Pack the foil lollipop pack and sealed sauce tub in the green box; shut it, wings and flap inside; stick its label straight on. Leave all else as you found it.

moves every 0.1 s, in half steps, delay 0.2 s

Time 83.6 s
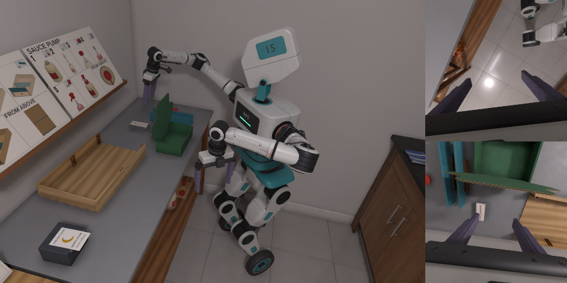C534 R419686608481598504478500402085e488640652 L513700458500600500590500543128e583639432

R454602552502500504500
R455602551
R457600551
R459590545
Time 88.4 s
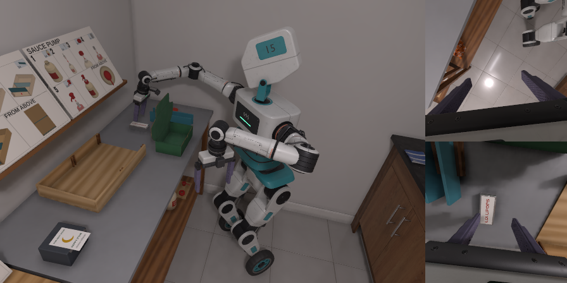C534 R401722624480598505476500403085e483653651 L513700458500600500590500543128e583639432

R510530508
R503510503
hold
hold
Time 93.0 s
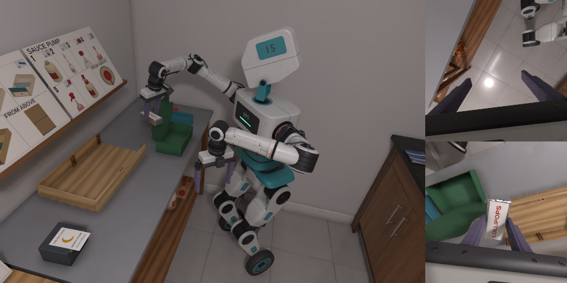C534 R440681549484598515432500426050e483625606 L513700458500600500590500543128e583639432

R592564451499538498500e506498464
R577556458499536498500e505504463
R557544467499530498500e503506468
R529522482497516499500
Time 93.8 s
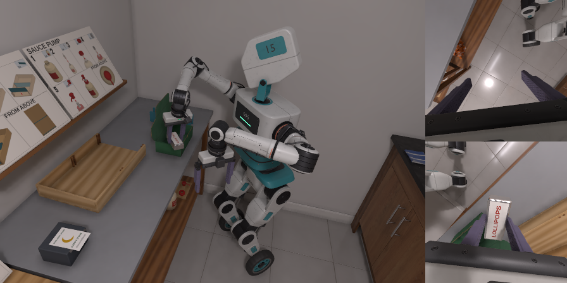C534 R467699535491598518410500457050e484626596 L513700458500600500590500543128e583638432

B500500493
B499500483
B498500470
L499500503 B497500458
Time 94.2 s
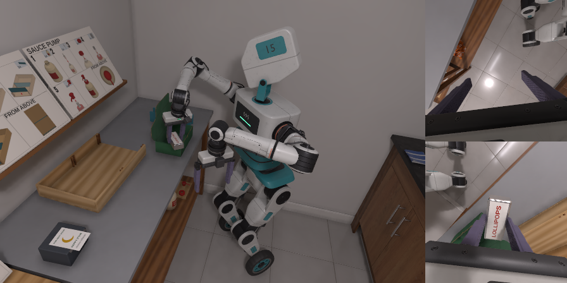C534 R466699536491598519409500458050e485626599 L511700459500600500591500542128e580639432

R500498504500502500500 B496500448
B496500440
L498498501 B495500433
R500500500 B495501428
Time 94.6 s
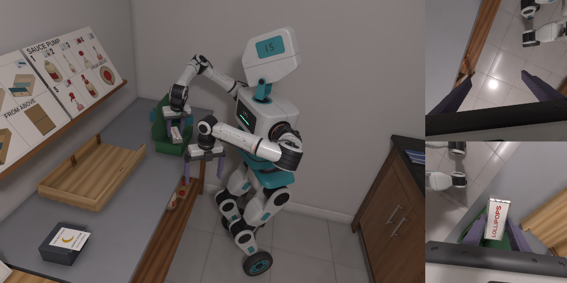C534 R465699554494598520404500472050e493626615 L499700471500600500596500529128e561638435

L501500502 B495501426
B495500426
L500500500 B495500427
B495500431
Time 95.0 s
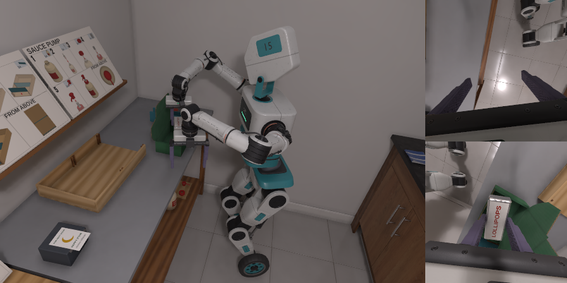C534 R468699582499598520400500494050e510626635 L482700493500600500600500507128e535638445

B496500437
B497500446
B497501455
L501500497 B497501466
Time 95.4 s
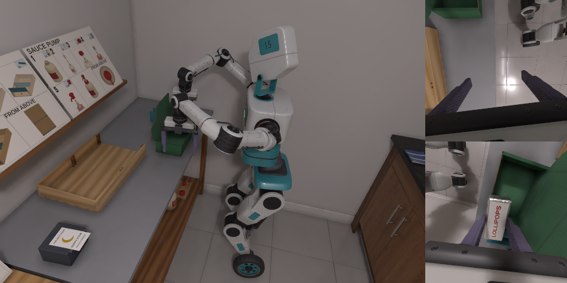C534 R477699606503598520401500515050e527626649 L472700517500600500599500486128e515638458

R501498497 B498500478
B500499490
R498500496 L499500498
hold
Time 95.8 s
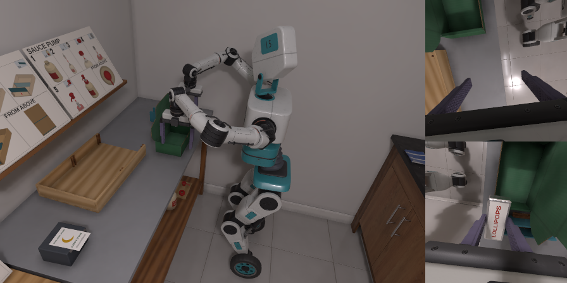C534 R482699616505598520403500524050e535626653 L470700527500600500597500477128e508638463

hold
hold
hold
hold
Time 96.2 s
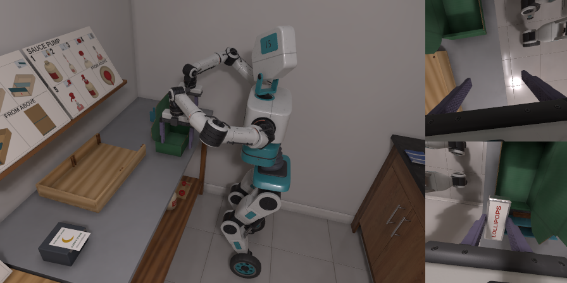C534 R482699616505598520403500524050e534626653 L469700527500600500597500477128e508638463

hold
R494520459
R483540420
R464548408
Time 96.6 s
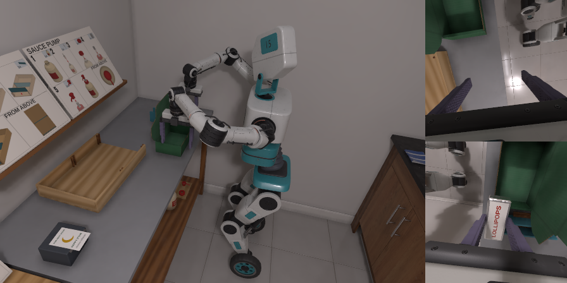C534 R482701613505598520403500524050e532626651 L470699527500600500597500477128e508638463

R445548413
R428548425
R422546437
R436536452
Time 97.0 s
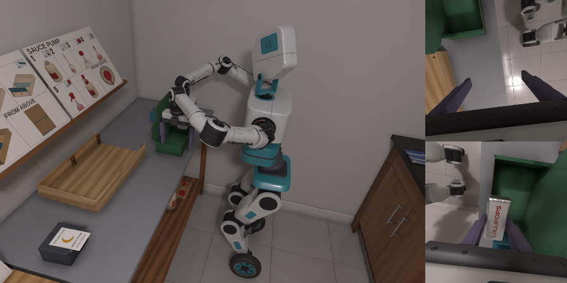C534 R470712594506598520403501524050e522637630 L469700527500600500597500477128e508638463

R455522470
R477508489
R493502499
hold
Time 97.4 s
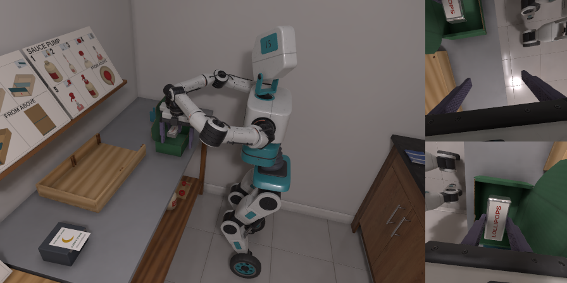C534 R460718586505598520403500524050e519647615 L469700527500600500597500477128e508638463

hold
R500510500
R500526500
R500548500
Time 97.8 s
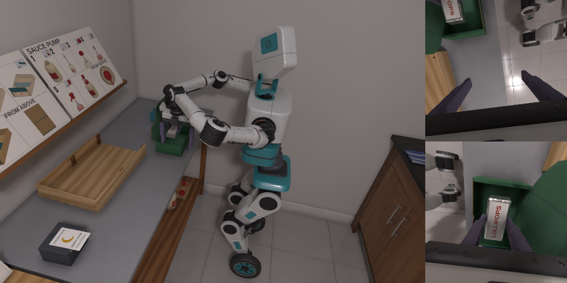C534 R460718586505598520403500524050e519648616 L469700527500600500597500477128e508638463

R500564500500498500500
R500568500
R498560501
R499548498
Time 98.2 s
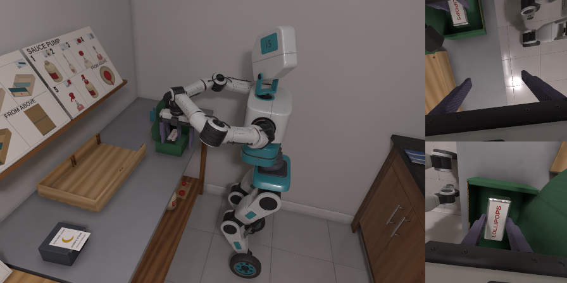C534 R460731586505598520403500523050e517654616 L469700527500600500597500477128e508638463

R499536498
R500522500
R500512500
R500504500
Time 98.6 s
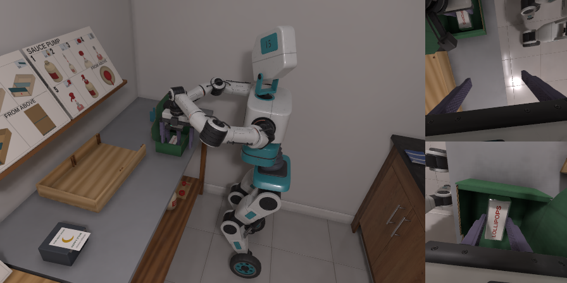C534 R460740586505598520403500523050e516658616 L469700527500600500597500477128e508638463

hold
hold
R500500500500500500516
hold
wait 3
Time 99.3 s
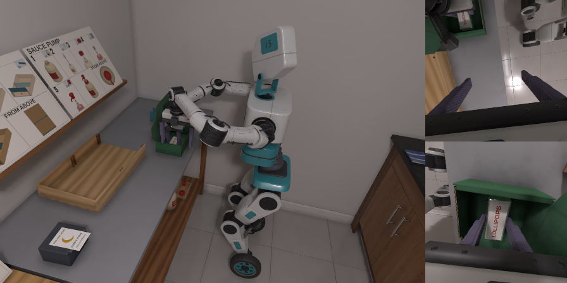C534 R460741586505598520403500523050e516659616 L469700527500600500597500477128e508638463

hold
R500494500
R500484500
R500468500
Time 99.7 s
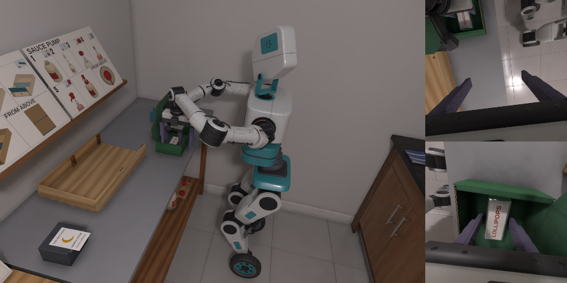C534 R460741586505598520403500523066e516659616 L469700527500600500597500477128e508638463

R500448500
R503430503
R509420509
R522424525502498499500
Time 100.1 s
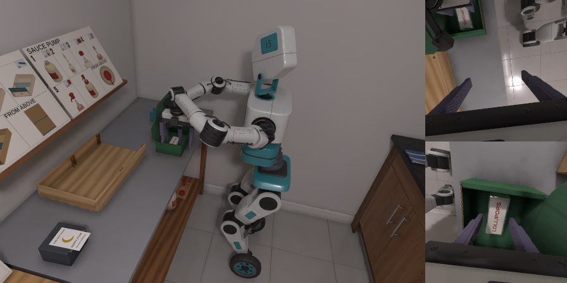C534 R460731586504598520403500523066e517653617 L469700527500600500597500477128e508638463

R542440549504494498500
R558456573504490498500
R561468591503488497500
R554476603503488497500e541456602
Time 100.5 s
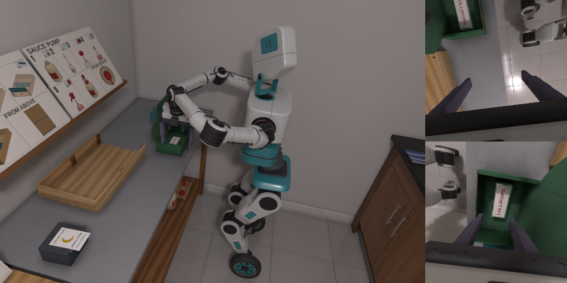C534 R467716594503598522402499519066e521639632 L469700527500600500597500477128e508639463

R542482611505488497500e543468594
R526488618505488497500e542482586
R508494622505486497500e540494576
R494500622505484497518e535504566
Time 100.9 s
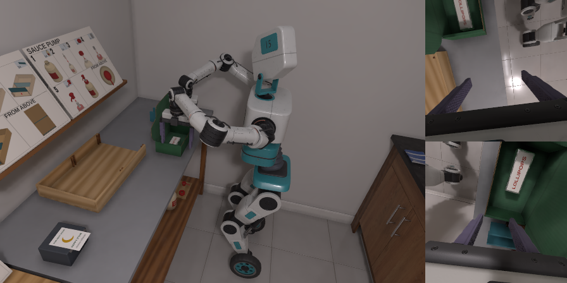C534 R477711617501597525400499510066e531632654 L469700527500600500597500477128e508638463

R483502620505484497500
R473506618506486499500
R468510616506486499500
R460516615506484499500
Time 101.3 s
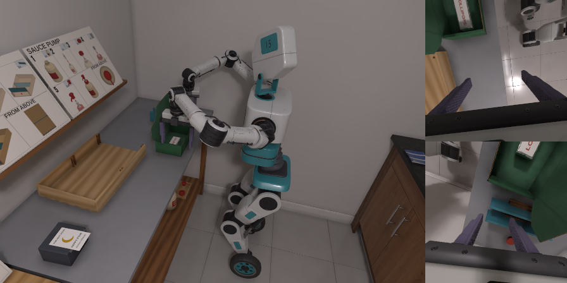C534 R475711644499596528400500498077e538634667 L470700527500600500597500477128e508639463

R454522611507484501500
R449530605508484503500
R447542599507484501500
R442554590507484501500e477542493
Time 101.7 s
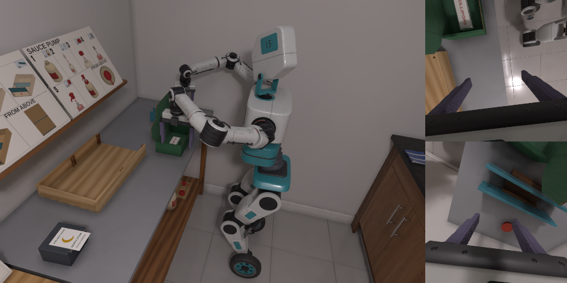C534 R466715669496595532401500486084e539641673 L469700527500600500597500477128e508638463

R437564579506486504500e468550484
R443560563506488504500
R457548544503490503500
R471528522503494503500
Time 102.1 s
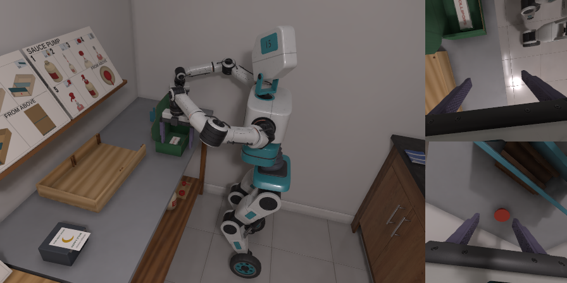C534 R454727688492593535403501475084e532652670 L469700527500600500597500477128e508638463

R485512507
hold
hold
hold
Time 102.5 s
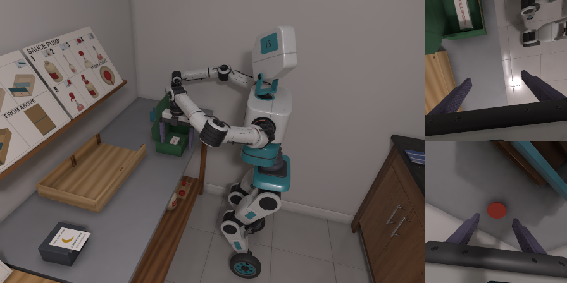C534 R449733693490593536404501472084e529656667 L469700527500600500597500477128e508638463

R499500498
R498500496
hold
hold
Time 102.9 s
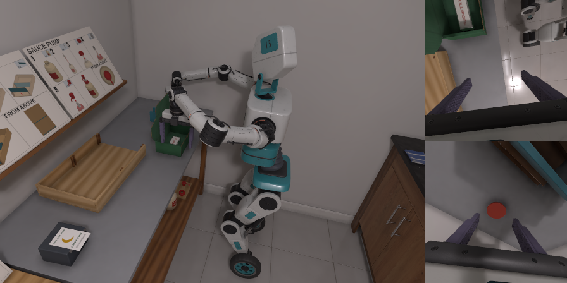C534 R449733693490593536404500472084e530656667 L469700527500600500597500477128e508638463

hold
R500508500
R500516500
R500528500
R503536501
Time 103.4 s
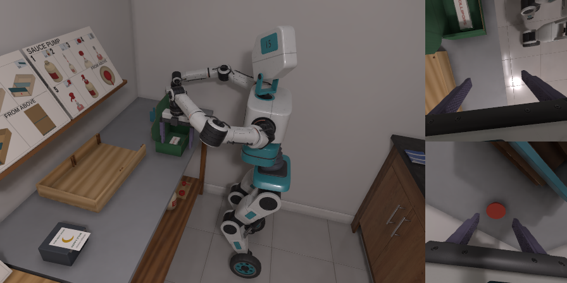C534 R449734693490593536404500472084e529657667 L469700527500600500597500477128e508638463

R503530501
R503520501
R500508500
hold
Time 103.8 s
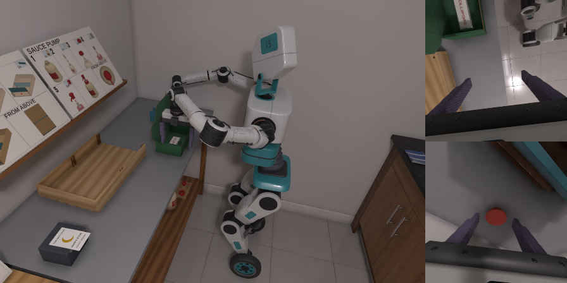C534 R449740693490593536404500472084e529660668 L469700527500600500597500477128e508638463

hold
R500500500500500500466
hold
hold
hold
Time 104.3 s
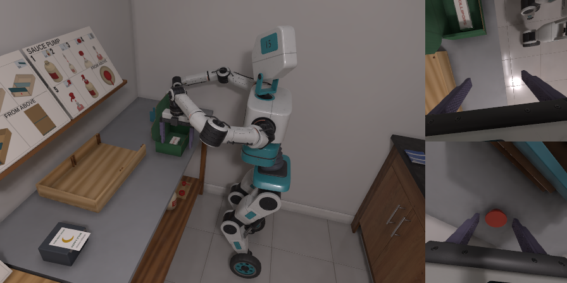C534 R449741693490593536404500472083e529660668 L469700527500600500597500477128e508638463

hold
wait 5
R501500502
hold
R501500502
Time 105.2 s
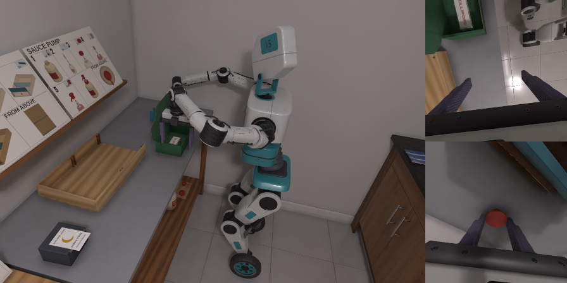C534 R449741693490593536404500472054e529660668 L469700527500600500597500477128e508638463

hold
hold
R500486500
R500468500
R504442494
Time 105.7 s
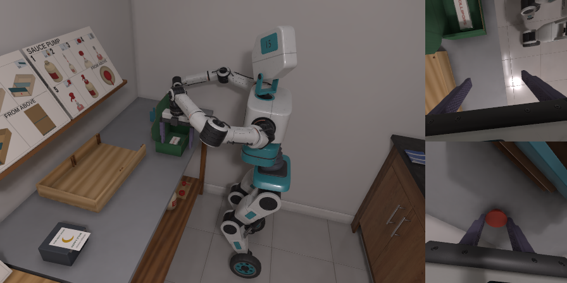C534 R449740693490593536404500472054e529659668 L469700527500600500597500477128e508638463

R511426486
R527418463500504500500
R541422437499506498500
R546428419499508498500e525436502
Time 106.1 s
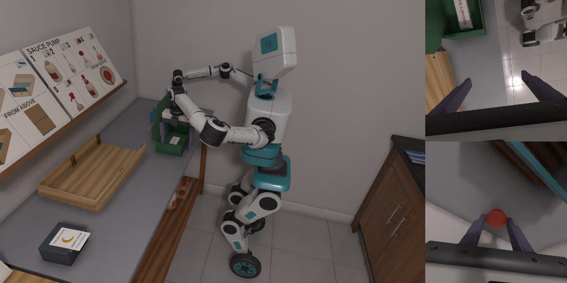C534 R452725689489592536404500473054e533650671 L469700527500600500597500477128e508638463

R545438407499512498500
R544450400499514498500
R546462393499516498500
R551474391499518498500
